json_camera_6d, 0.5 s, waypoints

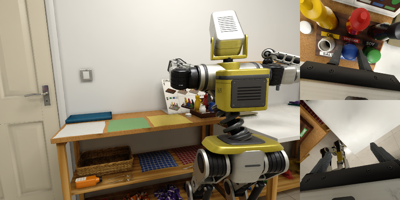R 720 -70 1019, 4 99 15, 98 0 -22, 110. L 439 19 1175, -2 93 37, 97 -7 22, 42. Base. Camera 301, -4 -99 -15
{"right": {"position": [0.720, -0.070, 1.019], "rotation": [0.219, -0.154, 0.964, 0.975, -0.004, -0.222], "gripper": 0.110}, "left": {"position": [0.439, 0.019, 1.175], "rotation": [-0.235, -0.360, 0.903, 0.972, -0.070, 0.225], "gripper": 0.042}, "base": [0.000, 0.000, 0.000]}

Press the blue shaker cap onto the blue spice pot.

{"right": {"position": [0.720, -0.070, 1.019], "rotation": [0.219, -0.154, 0.964, 0.975, -0.004, -0.222], "gripper": 0.110}, "left": {"position": [0.440, 0.022, 1.174], "rotation": [-0.234, -0.469, 0.851, 0.971, -0.075, 0.226], "gripper": 0.032}, "base": [0.000, 0.000, 0.000]}
